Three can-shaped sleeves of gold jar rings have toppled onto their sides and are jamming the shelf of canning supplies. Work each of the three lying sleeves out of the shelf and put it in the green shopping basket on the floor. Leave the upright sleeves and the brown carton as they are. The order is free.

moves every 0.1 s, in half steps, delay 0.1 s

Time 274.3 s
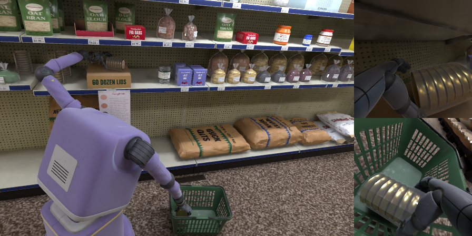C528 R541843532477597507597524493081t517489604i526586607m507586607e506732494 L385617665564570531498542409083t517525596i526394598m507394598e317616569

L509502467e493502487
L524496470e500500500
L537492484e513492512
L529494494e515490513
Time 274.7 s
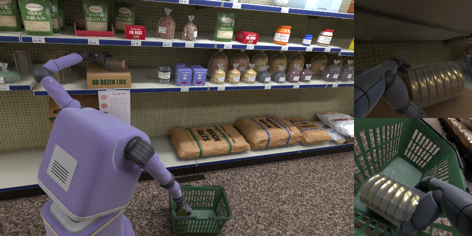C528 R541843532477597508597524493081t517489604i526586607m507586607e506732494 L388617660564570532499542409083t517525596i526394598m507394598e317615567

L509496496e508496508
Le503498505
hold
hold
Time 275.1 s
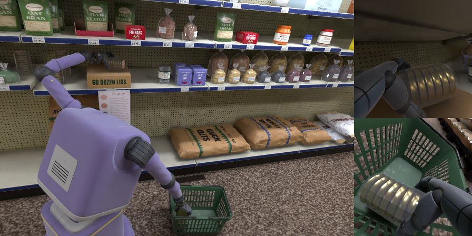C528 R541843532477597508597524493081t517489604i526586607m507586607e506732494 L391617660564570531498542409083t517525596i526394598m507394598e317615567

hold
hold
Rt499514503i500483500m500490501 Lt500493505i500512508m500512508
Rt500499500i500499500m500499500 Lt500489507
Rt500498499i500502500m500502500 Li500512507m500512507
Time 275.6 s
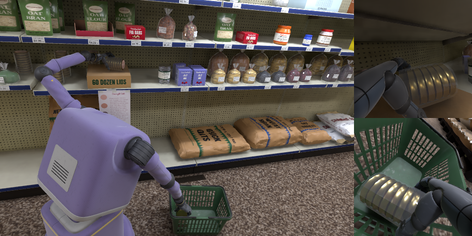C528 R541843532477597507597524493082t517489604i526586607m507586607e506732494 L391617660564570531498542409083t517524597i526396599m507396599e317615567

Rt500498499i500505500m500505500 Lt500493504i500513503m500497498
Rt500496498i500511497m500511497 Lt500503499i500513502
Rt500488494i500518492m500516493 Lt500509494
Rt498490493i500514492m500515492 Li500510502
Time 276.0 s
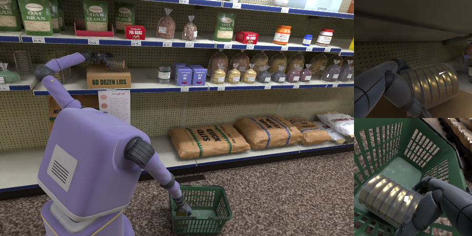C528 R541843532477597507597524492083t517483602i526593605m507593605e506732494 L391617660564570532498542409083t517516602i526407605m507407605e317615567

Rt498494495m500509494 Li500509502
Rt500499498
Rt500501499
Rt501500500 Lt500499500i500498499m500497499
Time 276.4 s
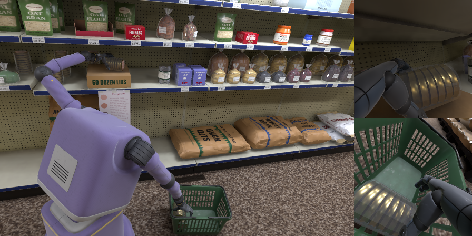C528 R541843532477597507597524492083t516475597i526605598m507605598e506732494 L391617660564570532498542409083t517524597i526407605m507407605e317615567

Lt500488506i500508502m500503501
Rt501500500 Lt501475509i500519502m500509502
Lt502466510i500528502m500515503
Lm500514502
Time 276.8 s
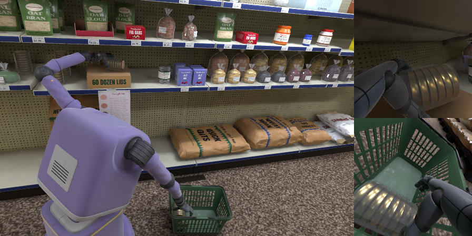C528 R541843532477597507597524492083t517476597i526605598m507605598e506732494 L391616660564570532498542409083t518512603i526409605m507409605e317615567

Lt499472504i500531500m500521502
Lt496468502i500532499m500521501
hold
Lt495468502i500530499m500518501
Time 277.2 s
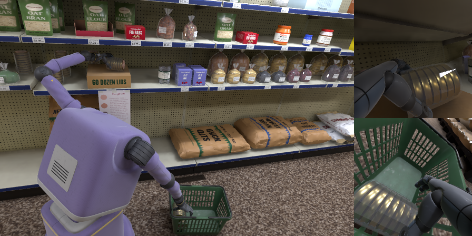C528 R541843532477597507597524492083t517476596i526605598m507605598e506732494 L391616660564570532498542409083t520511604i526412606m507412606e317615567

L500500498498500500500m500516501
hold
R498492498 Lt494468502
L502500498
Lt493469502i500531499
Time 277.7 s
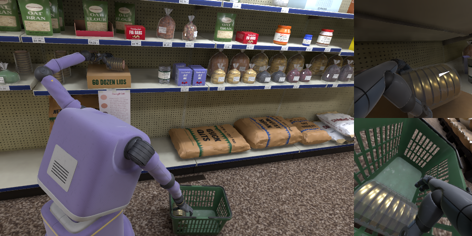C528 R540842532477597507597524492083t517476596i526605598m507605598e507732494 L391616660564570531498542409083t520511604i526412606m507411606e317615568

hold
L500500498
R498492498t500497498i500503498m500503498 L499498496t492470502m501517502
R497480497 L502486491500502500500
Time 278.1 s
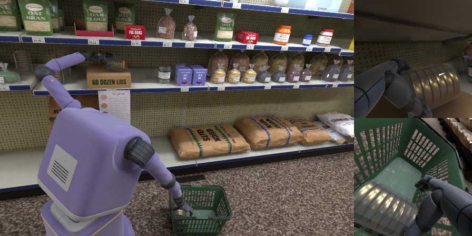C528 R540842532477597507597524492083t517476596i526605598m507605598e507732494 L391616660564570531499542409083t520511604i526411606m507411606e317615568

R497468495t500497498 L504472483502502500500e498506511
R498454492 L512468469506506499500t493471501i501532498m501518501
R495440495 L521474454511514495500t495470501i500531498m501519501
R494424511501498504500 L530482440517520494500
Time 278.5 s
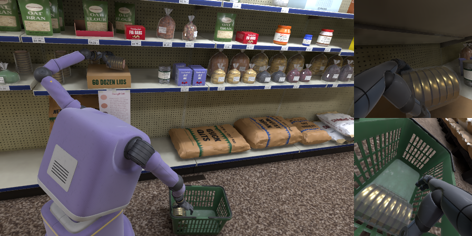C528 R540833531477597507597523492083t517473594i526608596m507608596e521726483 L394611654567568530494546411083t516510604i526411607m507411607e315618567

R494412536500494510500 L532486433517522494500
R491404553501492512500 L534490429516522497500
R486402556501490512500 L535492429514520497500
R479404554501490512500 L535494427510520500500
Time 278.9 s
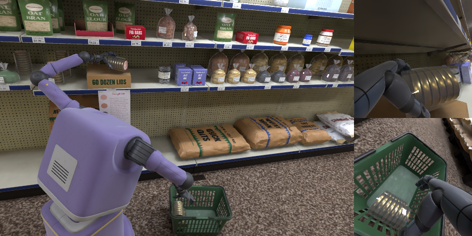C528 R538814541470595506595530497083t517473594i526608596m507608596e532715481 L401610640573563527482556419083t516511604i526411607m507411607e310622565

R475404553501492512500 L535494425506520501500
R468404552500492510500 L533498425503518503500t496471502m501519502e497504497
R466404550500490510500 L533504425501518504500e499500496
R463406547500490510500 L531512428499520506500e498502502
